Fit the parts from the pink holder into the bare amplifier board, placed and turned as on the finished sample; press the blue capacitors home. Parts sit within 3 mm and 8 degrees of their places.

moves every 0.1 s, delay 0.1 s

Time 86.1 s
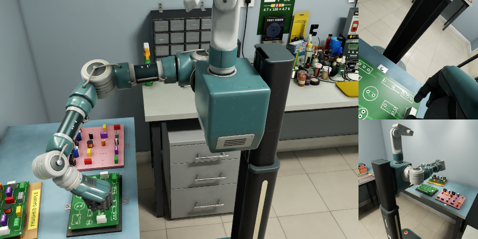C535 R442705437501600501599499515010t515528624i515564625m507543574r490540566l479539560e437632503

R497500568t500501500i500501500m499500500r501500500l500501500
R498500574i500503501m500500501r501500500
R498499576i499505501r500500501l500500501
R498499576
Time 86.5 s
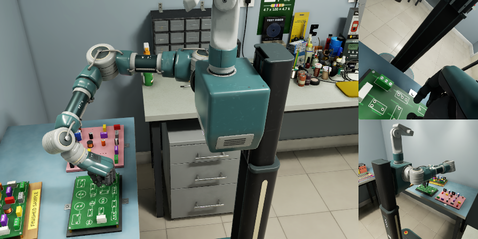C535 R440705462501600500599500515008t515530624i516564625m506543574r491540566l479540560e437629523

R497499576
R497500576e525492559
R498500576e529493556
R498499576501500501500e532495552
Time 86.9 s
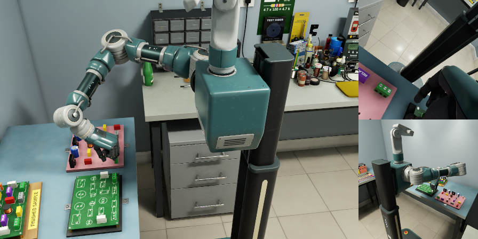C535 R438705493500600500599500515009t515529624i515565625m507543575r490540566l479539560e445627549

R498499576e536496550
R497500575e535498542
R497500573e535501537
R497502565e532502530
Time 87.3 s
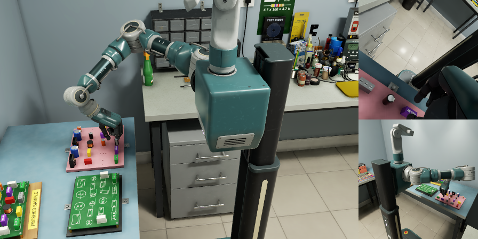C535 R436705527500600499599501515009t515529624i515565625m507543575r490540566l479539560e463625573

R498508550e520503518
R499514532501500500500
R500516515
R501514504
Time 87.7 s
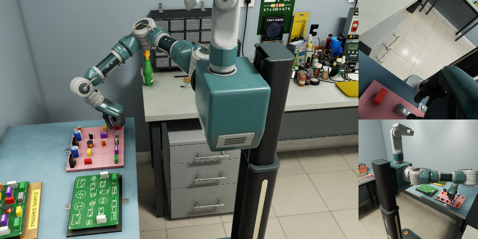C535 R436709542500600499599500515009t515529624i515565625m507543575r490540566l479539560e469626578

R500507499
hold
hold
hold
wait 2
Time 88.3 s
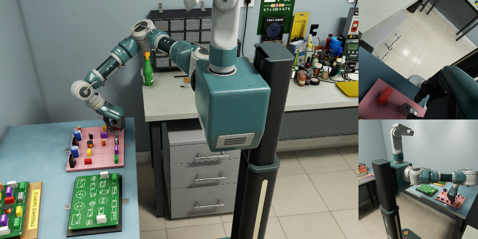C535 R435712542500600500599500515009t515529624i515565625m507543575r490540566l479539560e468627578

R501498499
hold
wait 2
R502504498
R502508498
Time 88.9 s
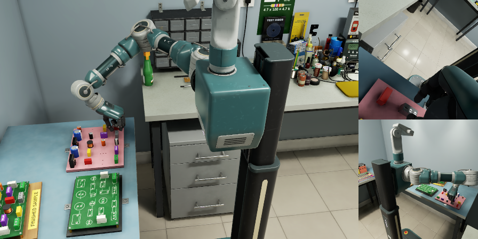C535 R435712542500600500599500515009t515529624i515565625m507543575r490540566l479539560e468627578

R501510499
R501509499t500503500i500497500
R501507499t500505500i501495500
R501504499i501495500
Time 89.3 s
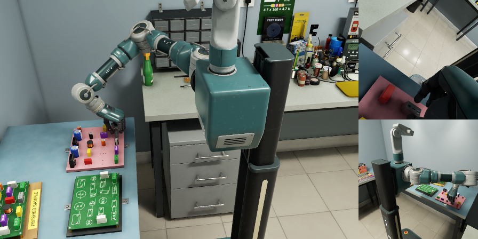C535 R435715542500600500599500515009t515530624i515564625m507543575r490540566l479539560e467628577

Rt500504500i501495500
Rt500504500i500495500
Rt500503499i500497499
Rt501509497i501491497m500500497r500500498l500500498
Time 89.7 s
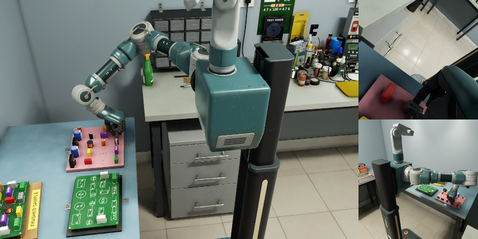C535 R435716542500600500599500515002t515534625i516559626m507543575r490540566l479539560e467629577

Rt502515494i503485494r500500497l501500497
R501495499t502516494i503484493m500500497
R501486499t501516494i503483493m500500497r500500497l501501497
R501476497500501500500m500500497r500500497
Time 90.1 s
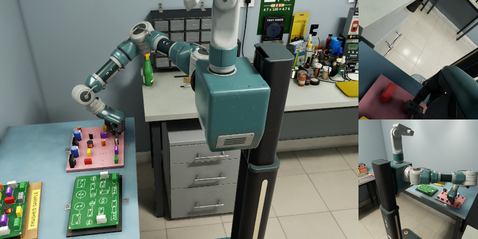C535 R435716542500600500599500515000t515535624i516558625m507543572r490540563l479539557e467629577

R502468493m500500497l500500498
R503469480m500500497r500500497l500500498
R505478462500500499500e486491488
R507489444t502516495m500500497r500501497l500501498e476495479
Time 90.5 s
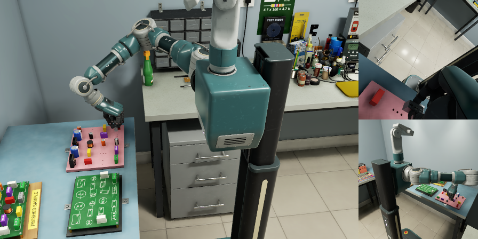C535 R436704537500600500599501514000t515535624i516558625m507544568r490540560l479540554e467625577

R508496432500501499500e468497469
R510499426500502499500m500500497r500501498l500501498e467500465
R510499424e465501458
R511499423499501499500e467503455
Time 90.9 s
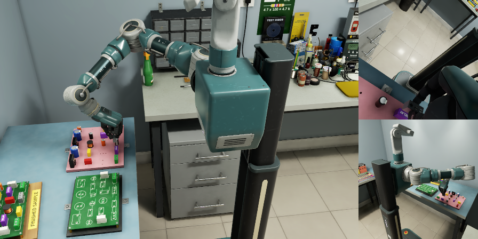C535 R439702514501600501599499513000t515535624i516558625m507544565r490541557l478541552e457624567

R511500423499501499500t502517494m500501498r499501499e468505449
R510500424499502499500e472508448
R509500426e476506446
R509504436r500502499
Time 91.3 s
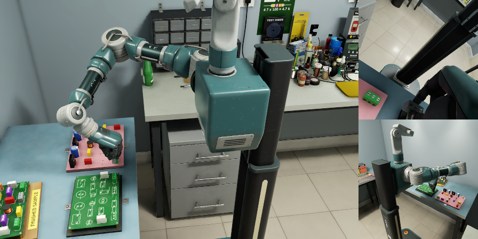C535 R444702480503600501599497511001t515535624i516558625m507545563r490542556l478542551e442626541

R507511451499501500500
R504516470
R502519486
R501516496
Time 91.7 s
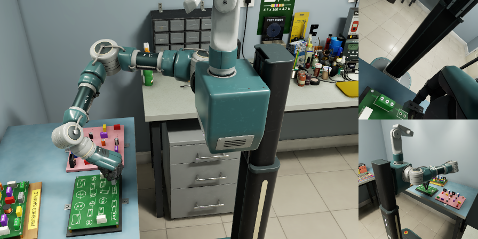C535 R446706464504600500599496510001t515535624i516558625m507545562r490543556l478542551e438629530

R501508499
hold
hold
R501500499
R501501499500500501500
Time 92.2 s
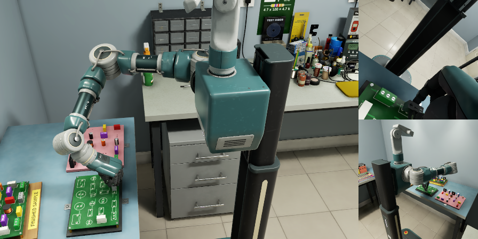C535 R447710463503600500599497510001t515535624i516558625m507545562r490543556l478542551e438631528

R502502498501501502500
R502504498
R501505499
R501506500
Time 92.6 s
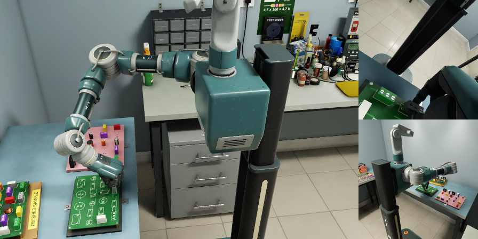C535 R447711462502600500600498509001t515535624i516558625m507545562r490543556l478542551e438632528

R501500499
hold
hold
R501500500
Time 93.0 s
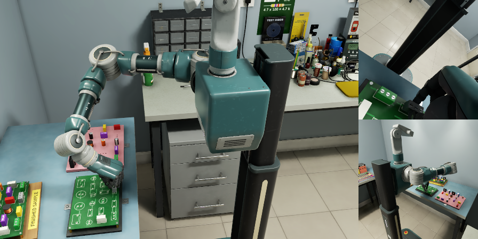C535 R447711462502600500600498509001t515536624i516558625m507545562r490543556l478542551e438632528

hold
Rt503516494i502484494
hold
R500499500
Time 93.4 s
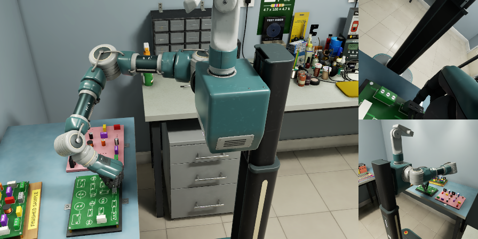C535 R447711462502600500600498509001t515536624i516558625m507545562r490543556l478542551e438632528

R500498501
R500499500
R501502500
R501505499
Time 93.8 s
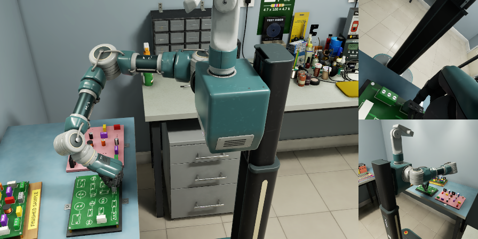C535 R446711463502600500600498509001t515536624i516558625m507545562r490543556l478542551e438632528

R501506499
R501504499
hold
hold
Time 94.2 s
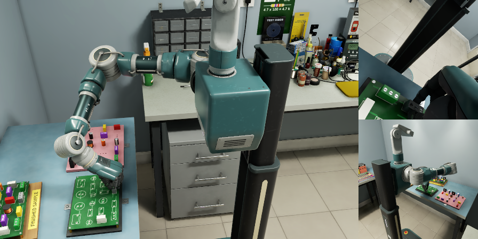C535 R446713462502600500600498509001t515536624i516558625m507545562r490543556l478542551e438633528

Rt502511496i502488496
Rt501503499i501497499
Rt500499500i500501500
Rt500499500i500502500
Rt500498500i499502500
Rt500498500i499502500
Rt500498500
Ri500502500m500500502r500499502l500499502
R501498499t500499500m500499507r500496503l500499504
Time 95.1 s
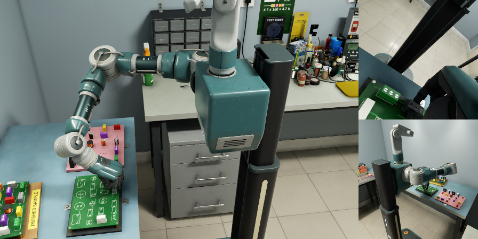C535 R446713463502600500600498509006t515532624i515562625m507545562r490543556l478542551e438633528

R501492499t500499500m500499505r500499505l500499503
R501486500t500497500i500502500m499499507r500499503l501499505
R500483504m499500505r500501505l501499504
R499484513m499500505r500499505l501499504
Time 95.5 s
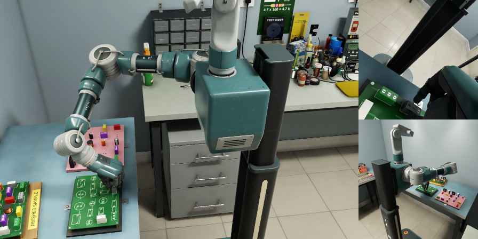C535 R446710463502600500600498509008t515530624i515564625m506543570r490541561l478540556e438630529

R498490532500499500500m500500502l500500502
R495496552m500500502r500500502l500500501
R493500569500498501500r500500501
R492500577500497501500r500500501
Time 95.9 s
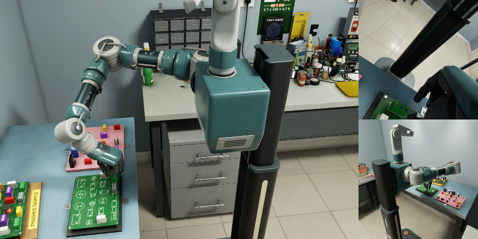C535 R445706474501600500599499510010t515529624i516565625m506543573r490540565l478539559e441628539

R492500579e530493554
R493500573501498501500e530494546
R494504558501498501500e525497534
R496509540
